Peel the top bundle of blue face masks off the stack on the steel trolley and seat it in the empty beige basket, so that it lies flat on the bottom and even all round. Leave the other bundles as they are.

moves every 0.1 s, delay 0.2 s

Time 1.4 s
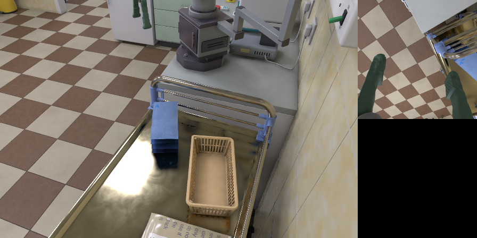C543 R466594482501600500543500410100

hold
R502502493499504500500
R505505483498511499500
R508508472496518499500
R510511464495524498500
R512512458494528497500
R513513454494530497500
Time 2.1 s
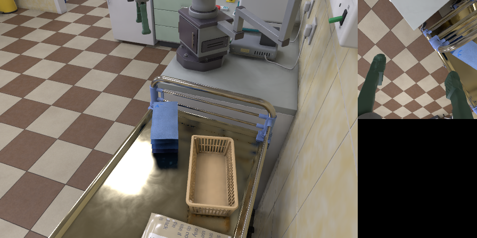C543 R469597471502600495520495402100

R514514452494531496500
R514514452493531495500
R514514452493531494500
R514514452494531493500
R513515452494531492500
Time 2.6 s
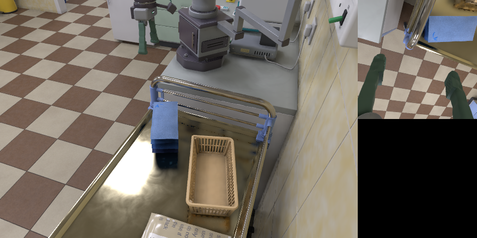C543 R476605446503599484463486408100

R513516452494530492500
R513519453494530491500
R513522455494530490500
R512524457494530490500
R511527458494530489500
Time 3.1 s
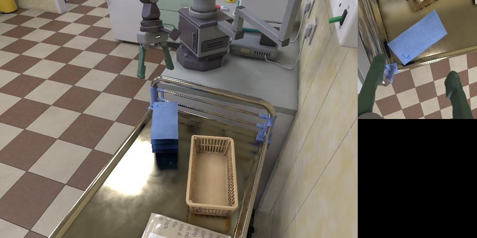C543 R483615421506596473418489444100

R510528462495528489500
R509528467495525490500
R507524474496521491500
R504520480497517493500
R503512487498510495500
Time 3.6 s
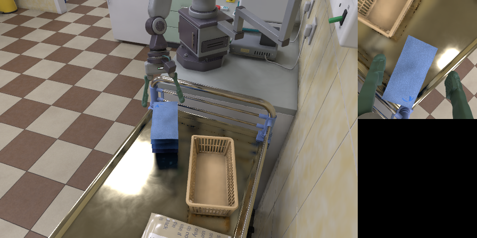C543 R488631402507592461400504493100

R501505495499504498500
hold
hold
R500501501
R499506509
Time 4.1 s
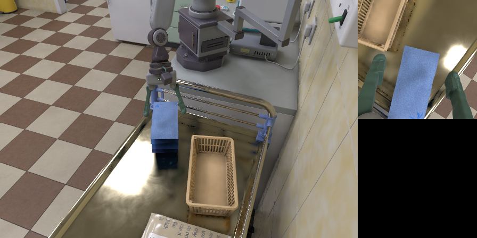C543 R488633399507591460400507499100

R498512518
R498516521
R498518520
R498520518500500501500
R498523514
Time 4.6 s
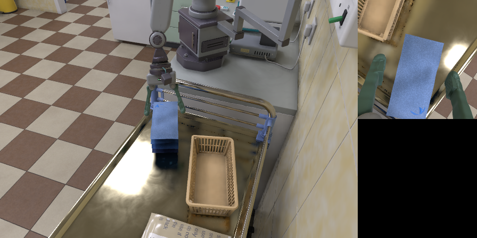C543 R488639407507591460400507499100

R499526509
R500522504
R500515500
R500508500
hold
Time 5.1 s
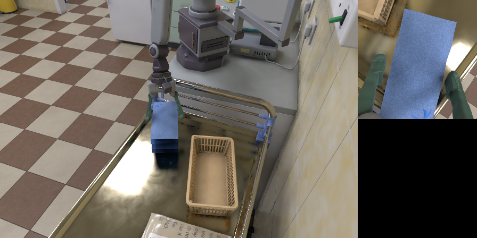C543 R487651412506591460400506499100

hold
hold
R500499499499500500465
hold
R500500500
hold
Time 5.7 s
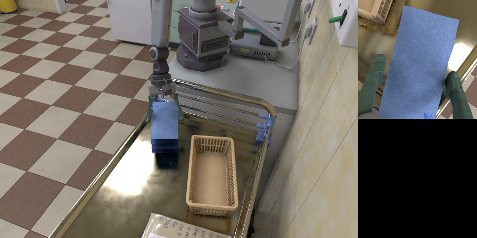C543 R487651412506591459400506499096

hold
hold
R500496500
R500489500
R502480498
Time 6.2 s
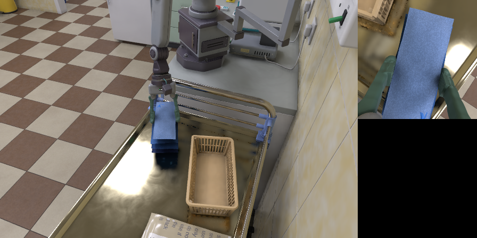C543 R487651412506591459400506499067

R504472495500501499500
R511473487499502497500
R521480475498503496500
R528488465497503495500
R532495461497503495500
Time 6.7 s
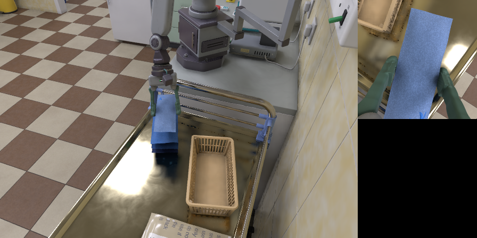C543 R492639405508590457400510501066

R533498459497504495500
R533499459497504495500
R532499459497504494500
R532500458497504494500
R531501461497503496500
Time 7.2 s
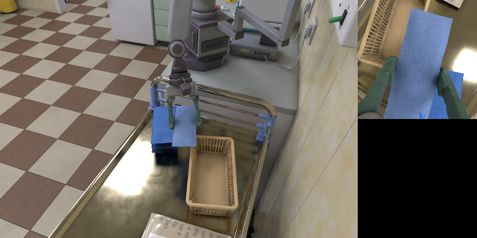C543 R508637386513587453402517506066

R528502465498502498500
R523503470
R517503477
R511503485
hold
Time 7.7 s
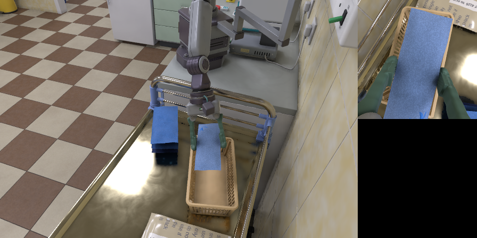C543 R522639368515585450403522509066

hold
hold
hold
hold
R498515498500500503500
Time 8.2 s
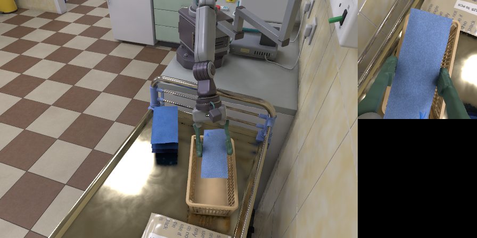C543 R524639365515585450403522509066

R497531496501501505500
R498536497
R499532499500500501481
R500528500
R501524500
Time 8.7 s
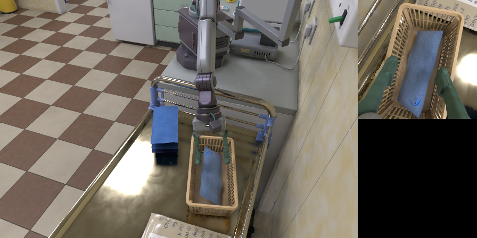C543 R523651364511586450402518510065

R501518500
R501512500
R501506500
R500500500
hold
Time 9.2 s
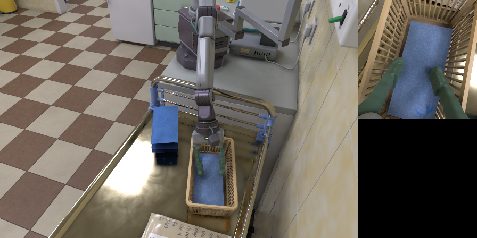C543 R523660364510586450402517510046

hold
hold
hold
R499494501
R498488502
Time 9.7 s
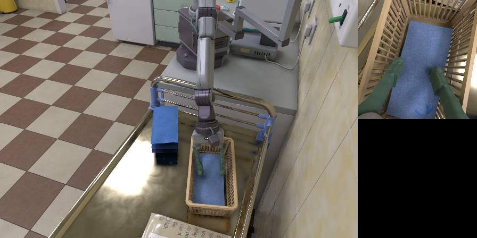C543 R523660364511586450402518510046

R498478501
R499469500500500501531
R500461500
R501458501500500500500
R500460505
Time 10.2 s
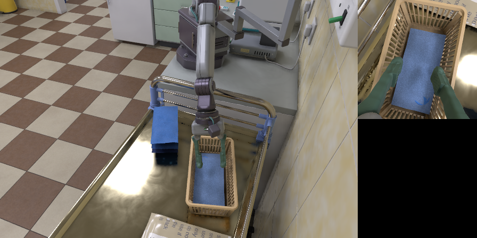C543 R522647364510586450402517510067

R500465509500500500523
R500471513
R500477515
R500488511
hold
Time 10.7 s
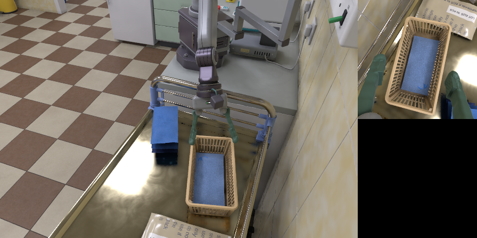C543 R522628370510586450402517510100

R500500500
hold
hold
hold
hold
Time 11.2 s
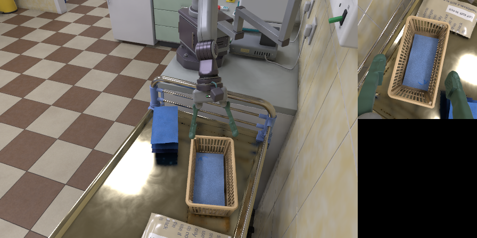C543 R522628370510586450402517510100

hold
hold
hold
hold
